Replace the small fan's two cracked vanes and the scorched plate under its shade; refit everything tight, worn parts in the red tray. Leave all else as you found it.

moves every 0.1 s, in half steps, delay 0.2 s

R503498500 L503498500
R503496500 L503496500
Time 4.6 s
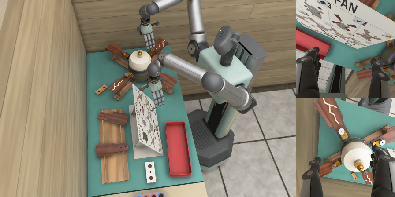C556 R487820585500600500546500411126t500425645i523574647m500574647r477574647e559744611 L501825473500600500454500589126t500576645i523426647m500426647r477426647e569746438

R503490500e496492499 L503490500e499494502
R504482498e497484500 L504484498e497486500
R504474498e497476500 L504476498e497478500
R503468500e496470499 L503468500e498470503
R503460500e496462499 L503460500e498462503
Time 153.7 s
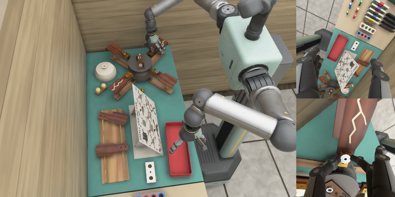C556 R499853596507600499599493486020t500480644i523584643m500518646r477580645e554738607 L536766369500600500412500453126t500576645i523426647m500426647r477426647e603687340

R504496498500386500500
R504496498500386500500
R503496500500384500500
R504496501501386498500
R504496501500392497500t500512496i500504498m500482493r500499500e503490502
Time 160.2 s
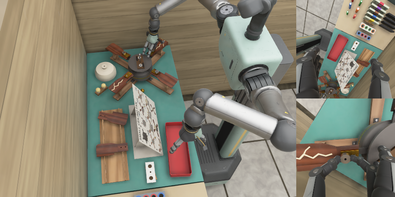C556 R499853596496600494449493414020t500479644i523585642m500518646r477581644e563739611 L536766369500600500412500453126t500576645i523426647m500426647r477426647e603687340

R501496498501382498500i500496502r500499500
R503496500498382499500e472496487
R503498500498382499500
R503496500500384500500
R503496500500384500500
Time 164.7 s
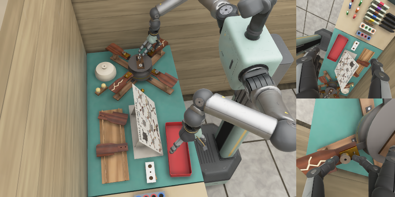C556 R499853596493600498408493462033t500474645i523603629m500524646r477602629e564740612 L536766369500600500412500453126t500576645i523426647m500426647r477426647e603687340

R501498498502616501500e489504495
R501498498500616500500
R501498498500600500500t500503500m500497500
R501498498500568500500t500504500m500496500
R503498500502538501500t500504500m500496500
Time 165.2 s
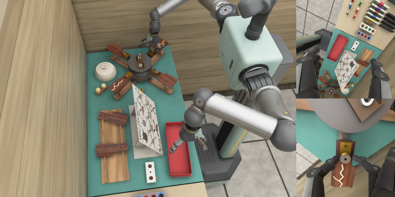C556 R499853596494600504417493556033t500474645i523603629m500524646r477602629e563741611 L536766369500600500412500453126t500576645i523426647m500426647r477426647e603687340

R503498500502516501500t500504500m500496500
Rt500499500m500496500
Rt500502499m500497499
Rt500508498i500497502m500488496r500498502
R503498500500472500500t500515495i500494505m500480492r500495504
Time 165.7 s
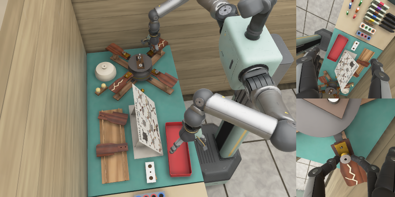C556 R499853596496600506441493581026t500476645i523603629m500520647r477602629e562742610 L536766369500600500412500453126t500576645i523426647m500426647r477426647e603687340

R503498500498428499500t500516494i500494505m500478490r500494505
R503498500498396499500t500516494i500494505m500477490r500494505e506488505
R503496500500386500500i500494505r500494505
R503496500500386500500i500493505r500493505
R503498500498384499500i500493505r500493504
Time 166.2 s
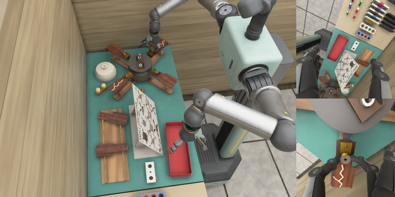C556 R499853596493600502404493526022t500479644i523595636m500518646r477595635e564740612 L536766369500600500412500453126t500576645i523426647m500426647r477426647e603687340

R502498501498382499500r500493504
R502496501500384500500i500496503r500493504
R503496500500384500500r500493504
R500498500500386500500i500499500r500494503e483494493
R500496500498382499500i500501499r500494503
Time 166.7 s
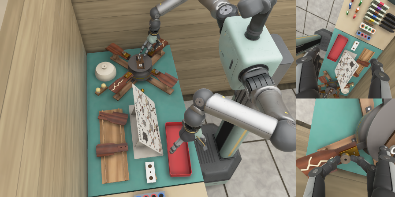C556 R499853596494600496424493435022t500479644i523588641m500518646r477586641e564740612 L536766369500600500412500453126t500576645i523426647m500426647r477426647e603687340

R501496498500384500500
R501498498500384500500
R501496498500384500500
R501496498500384500500
R501496498500384500500e474496489
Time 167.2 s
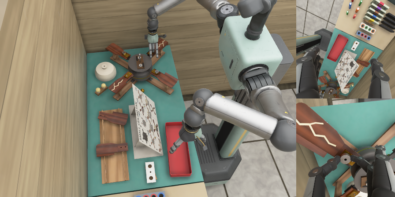C556 R499853596501600493521493402022t500479644i523584643m500518646r477579644e560739610 L536766369500600500412500453126t500576645i523426647m500426647r477426647e603687340

R501496498501382498500
R501496498501384498500
R501496498498386499500
R503496500498382499500e484488491
R503496500500384500500
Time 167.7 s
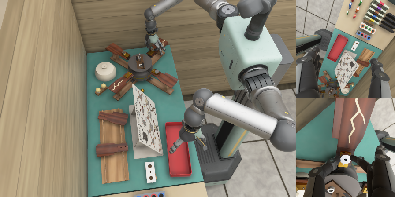C556 R499853596507600498598493483022t500479644i523584643m500518646r477579644e554739607 L536766369500600500412500453126t500576645i523426647m500426647r477426647e603688340

R504496498500384500500
R504496498500384500500
R503496500500386500500
R504496501500384500500
R504496501500384500500e502490504
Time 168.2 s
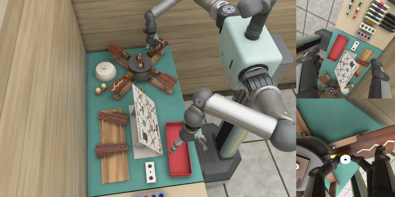C556 R499853596504600505561493579022t500479644i523584643m500518646r477579644e553736607 L536766369500600500412500453126t500576645i523426647m500426647r477426647e603687340

R504496501501400498500t500508497i500502499m500488496
R504496501501434498500t500501500i500501500m500500501
R504496501500462500500t500499500m500501500
R502498501500484500500
R502498501t500500499i500499500m500500499
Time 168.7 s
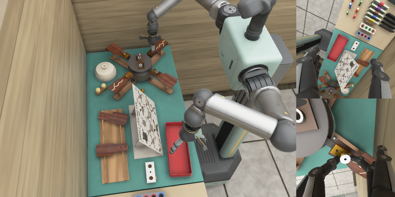C556 R499853596499600507492493599024t500477645i523585643m500519647r477579644e555734608 L536766369500600500412500453126t500576645i523426647m500426647r477426647e603688340

R503498500t500499500i500501500m500502500r500502499
Rt500498500i500502499m500503500r500504498
R503498500500524500500i500501500r500504498
R503498500500568500500i500502499
R501498498499600502500
R501498498500606503500
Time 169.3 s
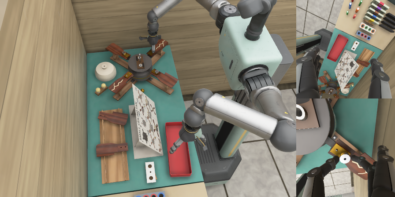C556 R499853596500600507501493600030t500474645i523586642m500522646r477582643e555735608 L536766369500600500412500453126t500576645i523426647m500426647r477426647e603688340

R500498500502608501500t500501500i500507495m500501500r500509495e489504492
R501498498500610500500t500501500i500510493r500512493
R503498500500610500500t500500501i500507495m500501500r500512492
R503498500500608500500t500499500i500510492r500510492
R502498501502610501500i500508494m500501500r500508494
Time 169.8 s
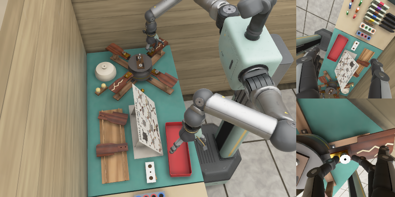C556 R499853596506600503585493553031t500475645i523592638m500523646r477592638e553737607 L536766369500600500412500453126t500576645i523426647m500426647r477426647e603688340

R503498500502610501500
R503498500502608501500i500504496r500504497e506500502
R503498500499608502500
R501500498499610502500i500504497
R503500500500608500500
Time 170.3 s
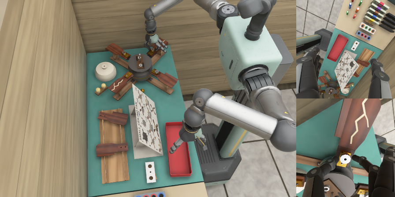C556 R499853596507600498593493465032t500474645i523600632m500524646r477601630e555738607 L536766369500600500412500453126t500576645i523426647m500426647r477426647e603687340

R503498500502608501500i500503497
R504498498502608501500
R504498498500610500500
R501498498500608500500
R501498498500608500500
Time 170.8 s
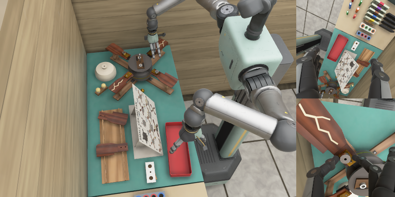C556 R499853596501600493519493402033t500474645i523602629m500524646r477602629e560740610 L536766369500600500412500453126t500576645i523426647m500426647r477426647e603687340

R503498500500608503500e508496506
R503498500500608503500
R501498498499610502500
R504498498500596500500t500503500m500497500
R504498498500566500500t500505500m500496500
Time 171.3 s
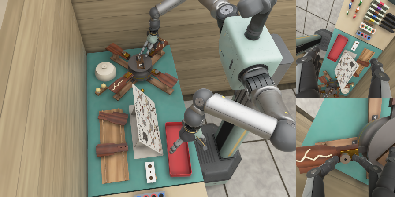C556 R499853596494600495427493432033t500474645i523603629m500524646r477602629e564739612 L536766369500600500412500453126t500576645i523426647m500426647r477426647e603687340

R503498500500536500500m500496500
R502498501500514500500t500504500m500496500
Rt500499500m500496500
Rt500499500m500496500
Rt500506498i500498501m500493497r500499501
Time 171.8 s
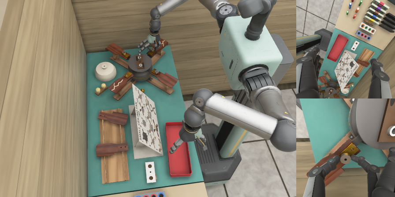C556 R499853596493600498402493479025t500478645i523603629m500520646r477602629e564740612 L536766369500600500412500453126t500576645i523426647m500426647r477426647e603687340

R503498500500476500500t500513496i500494505m500485494r500494505
R503498500500432500500t500518493i500494505m500478490
R503498500500400500500t500516494i500494505r500494505
R501498498500388500500i500494505m500478491r500494505
R501498498500386500500i500493505r500493505
R501496498500388500500i500493504r500493505e479496492
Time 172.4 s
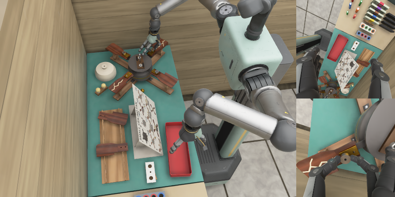C556 R499853596494600496420493440020t500480644i523597634m500518646r477597634e564740612 L536766369500600500412500453126t500576645i523426647m500426647r477426647e603687340

R501496498500388500500i500493504r500495504
R501496498500388500500i500493504r500494503
R501496498500388500500i500493504r500497502
R501496498501388498500i500493504r500501500
R501496498501388498500i500493503e473494486
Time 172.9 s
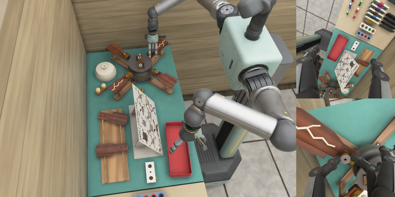C556 R499853596501600493522493403020t500479644i523586641m500518646r477586642e559740610 L536766369500600500412500453126t500576645i523426647m500426647r477426647e603687340

R501496498500388500500
R503496500498388499500r500499500
R503496500500388500500
R503496500500388500500r500496502
R503498500501390498500r500495502e486490492
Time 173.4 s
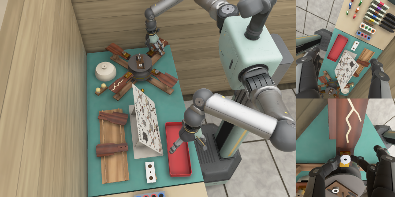C556 R499853596506600497591493460020t500480644i523577645m500518646r477588641e555739607 L536766369500600500412500453126t500576645i523426647m500426647r477426647e603687340

R503498500501386498500
R503496500500388500500r500495502
R503494500498390499500r500496502
R503494500498388499500
R503494500500404500500
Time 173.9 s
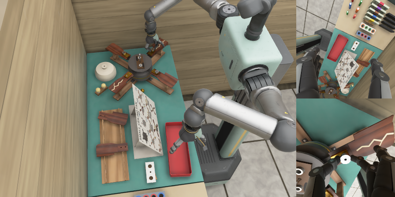C556 R499852596505600505573493567020t500480644i523577645m500518646r477580644e554736607 L536766369500600500412500453126t500576645i523426647m500426647r477426647e603687340

R503496500500432500500e502490501
R503496500500462500500
R503498500500486500500
hold
R503498500500500500500
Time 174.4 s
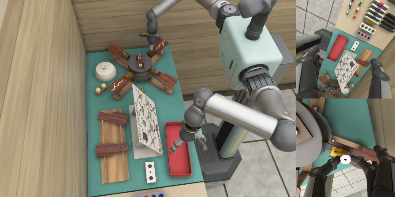C556 R499851596501600507519493598020t500480644i523577645m500518646r477578645e555734608 L536766369500600500412500453126t500576645i523426647m500426647r477426647e603687340

hold
hold
R503488500
R503480500
R502476497500502500500
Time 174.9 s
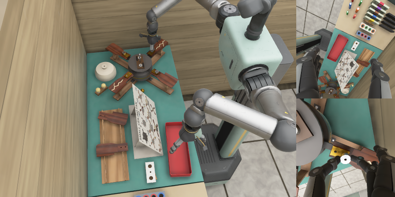C556 R499851596501600507518493598020t500480644i523577645m500518646r477578645e555734608 L536766369500600500412500453126t500576645i523426647m500426647r477426647e603687340

R504478495500508500500
R509484491500520500500
R516494484500534500500
R525498479500548500500
R528498475500560500500
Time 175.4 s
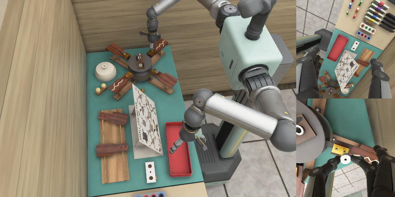C556 R500847595502600507528493596020t500480644i523577645m500518646r477578645e557733609 L536766369500600500412500453126t500576645i523426647m500426647r477426647e603687340

R530498472502570501500
R533500472502572501500
R534504470500574500500
R531512471499572502500
R533528472499574502500e500506500
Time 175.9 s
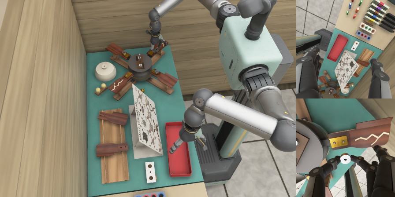C556 R508847588505600505577493563020t500480644i523577645m500518646r477578645e560734610 L536766369500600500412500453126t500576645i523426647m500426647r477426647e603687340

R533546472500574500500e487508493
R531564471500570500500e481520489
R530580472500566500500
R526586477499558502500
R520586482499546502500
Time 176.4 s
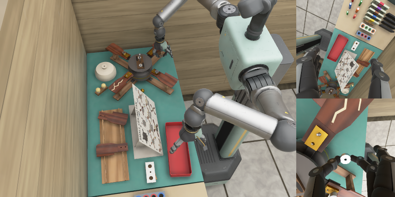C556 R516860580507600500600493501020t500480644i523577645m500518646r477578645e557739609 L536766369500600500412500453126t500576645i523426647m500426647r477426647e603687340

R515576489500530500500
R509562494500516500500
R504542498
R503524500500502503500
R503510500
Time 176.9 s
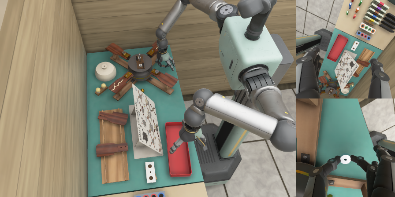C556 R520880577507600497595492470020t500480644i523577645m500518646r477578645e552749603 L536766369500600500412500453126t500576645i523426647m500426647r477426647e603687340

R503502500500500500500
hold
hold
hold
R502502501
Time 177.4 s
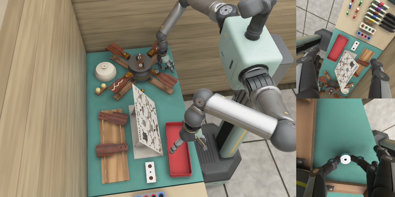C556 R520883577507600497595493470020t500480644i523577645m500518646r477578645e551750603 L536766369500600500412500453126t500576645i523426647m500426647r477426647e603687340

R502506501
R503506500
R503504500
R503504500
R503504500
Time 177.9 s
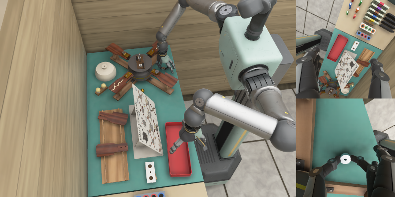C556 R520884577507600497595493470020t500480644i523577645m500518646r477578645e551750602 L536766369500600500412500453126t500576645i523426647m500426647r477426647e603687340

R503504500
R503504500
R501504498
R503498500
R503498500
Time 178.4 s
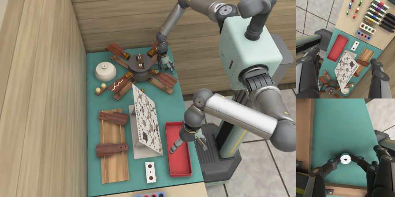C556 R520886577507600497595493470020t500480644i523577645m500518646r477578645e551751602 L536766369500600500412500453126t500576645i523426647m500426647r477426647e603687340

hold
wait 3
Rt500514496
Rt500507498m500489496
R500498500t500500499m500500501
R500498500t500499500m500501500
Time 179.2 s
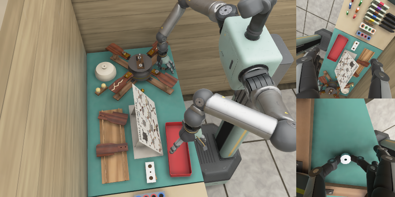C556 R520885577507600497595493470020t500480644i523577645m500518646r477578645e551751602 L536766369500600500412500453126t500576645i523426647m500426647r477426647e603687340

hold
Rt500499500m500500499
Rt500498500i500503499m500502500r500503499
Rt500495500i500506497m500505500r500506497
Rt500493500i500513493m500505500r500514492
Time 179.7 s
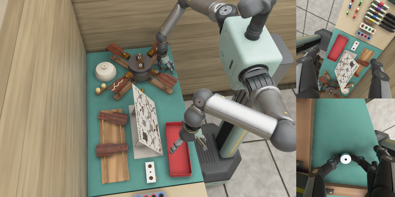C556 R520885577507600497595493470025t500478644i523577645m500521646r477578645e551751602 L536766369500600500412500453126t500576645i523426647m500426647r477426647e603687340

Rt500495500i500514492r500514492
Ri500516490r500515490
Rt500498501i500513491r500511492
Rt500498501r500507494
Ri500504496r500505496
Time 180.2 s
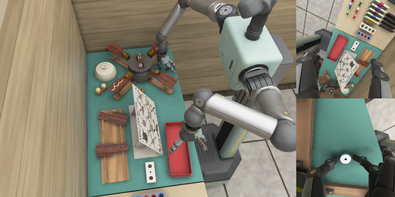C556 R520885577507600497595493470036t500472644i523596635m500526647r477596635e551751602 L536766369500600500412500453126t500576645i523426647m500426647r477426647e603687340

Rt500498501i500502498
hold
R503494500
R503488500
R502474501t500500499
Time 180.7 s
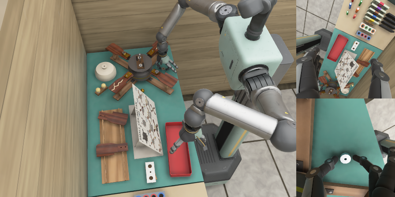C556 R520885577507600497595493470036t500471645i523602629m500526647r477602629e551751602 L536766369500600500412500453126t500576645i523426647m500426647r477426647e603687340

R502458501t500501499
R501442498t500502500
R503428500t500501500
R501420498
R503418500
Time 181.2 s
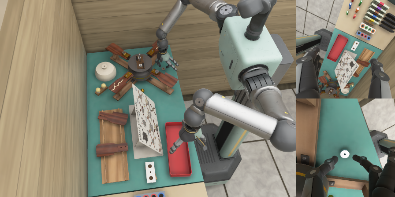C556 R520875577507600497595493470036t500472645i523602629m500526647r477603629e556744607 L536766369500600500412500453126t500576645i523426647m500426647r477426647e603687340

R503428500
R501438498
R501454498
R503472500
R502486501
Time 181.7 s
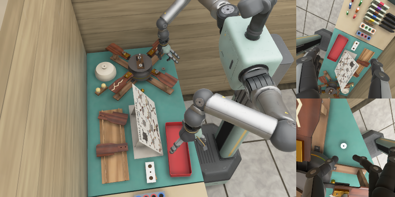C556 R520855577506600497595493470036t500472645i523602629m500526647r477603629e564738612 L536766369500600500412500453126t500576645i523426647m500426647r477426647e603687340

hold
R501498498
R501498498
hold
Rt500497501m500503501
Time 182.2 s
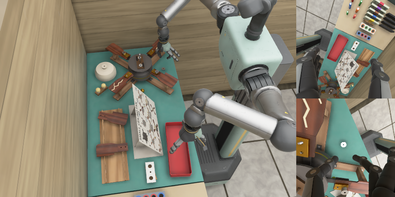C556 R520853577507600497595493470036t500472645i523602629m500526647r477603629e564737612 L536766369500600500412500453126t500576645i523426647m500426647r477426647e603687340

Rt500485504m500516503
Rt500471504m500533503
Rt500460500m500540500
Rt500464497m500533497
Rt500476495
Rt500487496
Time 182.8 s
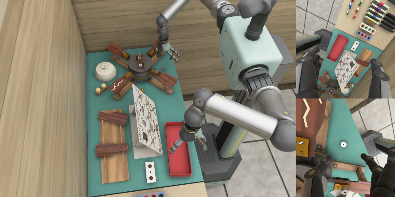C556 R520853577507600497595493470102t500442649i523602629m500561650r477603629e564737612 L536766369500600500412500453126t500576645i523426647m500426647r477426647e603687340

Rt500495498
Rt500498499
hold
R502498501
R500496503502502501500t500503500m500497500
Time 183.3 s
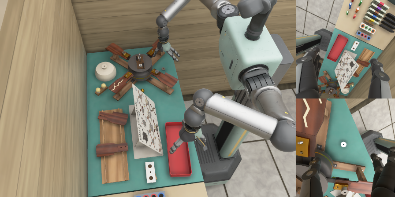C556 R520853577507600497595493470126t500425645i523602629m500574647r477603629e564737612 L536766369500600500412500453126t500576645i523426647m500426647r477426647e603687340

R499494502t500507500m500493500
R496492502500502500500t500510500m500490500
R495490504500502500500t500511499m500490499
R494488505500504500500t500509499m500490499
R493488507499506502500t500507499m500490499
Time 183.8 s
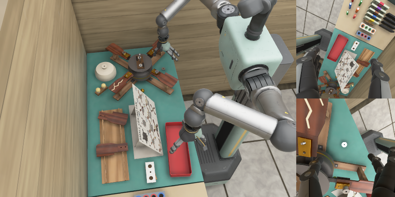C556 R519852577507600498594493468110t500435645i523602629m500563647r477603629e564737612 L536766369500600500412500453126t500576645i523426647m500426647r477426647e603687340

R491488509500506503500t500506500m500490500
R489488509502506501500t500506500m500490500
R486488512500506500500t500507500m500489499
R485490511500508500500t500508500m500489494
R483492513502508501500t500509500m500488489
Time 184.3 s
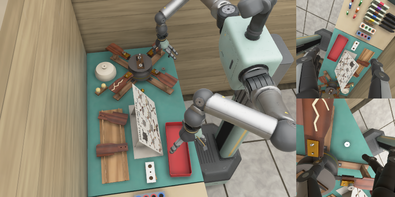C556 R515849580506600497593494463085t500444645i523602629m500547646r477603629e565736612 L536766369500600500412500453126t500576645i523426647m500426647r477426647e603687340

R482494514500508503500t500509499m500489486
R481496516500510503500t500509496m500490490
R478496516502510501500t500509493m500497495
R477498515502510501500t500509490m500497498
R477500518500512503500t500509487m500497499
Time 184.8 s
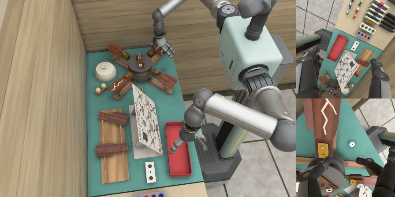C556 R510848584504600498589495456057t500456643i523602629m500531632r477603629e564736612 L536766369500600500412500453126t500576645i523426647m500426647r477426647e603687340

R479500519500512503500t500509490
R481500516502510501500t500506497
R481502513502508501500t500499504i500498502m500494498r500499501e481496492
R482502514502508501500t500495503i500501500m500499500r500500499
R483502513502508501500t500499498
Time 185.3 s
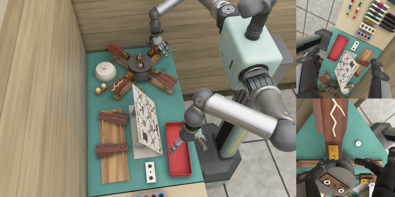C556 R504848588503600498585496447041t500469630i523602629m500528631r477603629e561736611 L536766369500600500412500453126t500576645i523426647m500426647r477426647e603687340

R487504511502508501500t500503496
R489504509500506503500t500505497r500502498
R490502510500506503500
R491502509
R491502506500504500500t500502500r500503498
